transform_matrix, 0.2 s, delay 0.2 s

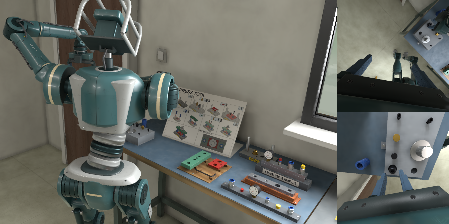R 543 57 892, 0 0 -100, -98 18 0, 34. L 365 268 1161, 0 0 -100, 0 -100 0, 110. Base. Camera -1137 -439 1597, 92 16 -36, 18 -98 5
right matrix: -0.182 -0.983 -0.003 0.543 -0.983 0.182 -0.003 0.057 0.004 0.002 -1.000 0.892; gripper: 0.034
left matrix: 1.000 0.000 0.000 0.365 0.000 -1.000 -0.001 0.268 0.000 0.001 -1.000 1.161; gripper: 0.110
base: 0.000 0.000 0.000

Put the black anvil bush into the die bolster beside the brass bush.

right matrix: -0.182 -0.983 -0.003 0.543 -0.983 0.182 -0.003 0.055 0.004 0.002 -1.000 0.872
